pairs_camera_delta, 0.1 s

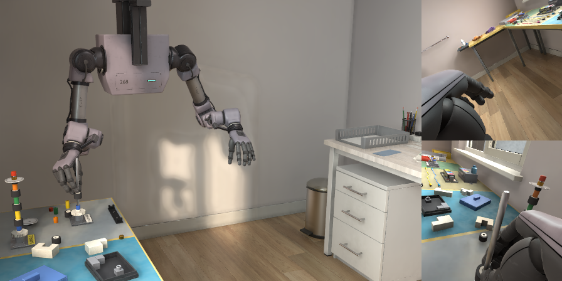R -447 160 1555, 32 95 -5, -38 8 -92, 7, tips 14 37 123, 21 56 125, 5 61 125, -12 43 56, -28 40 51. L 104 89 1923, -7 100 -4, -38 1 93, 96, tips 15 12 123, 26 -105 124, 5 -106 125, -16 -106 122, -40 -102 103. Base. Camera 1379, 0 -97 -22

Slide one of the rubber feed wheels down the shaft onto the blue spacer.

R: position x=+2 y=+4 z=-1 rotation rx=+0.0 ry=-0.1 rz=+0.2 grip=-7 thumb thumb_x=+3 thumb_y=+24 thumb_z=-9 index index_x=-1 index_y=-11 index_z=-5 middle middle_x=+0 middle_y=-13 middle_z=-6 ring ring_x=+0 ring_y=+0 ring_z=+1 little little_x=+0 little_y=-1 little_z=+1 | L: position x=+2 y=+0 z=-1 rotation rx=+0.0 ry=+0.0 rz=-0.1 | base forward=+0 left=+0 turn_left=+0.0
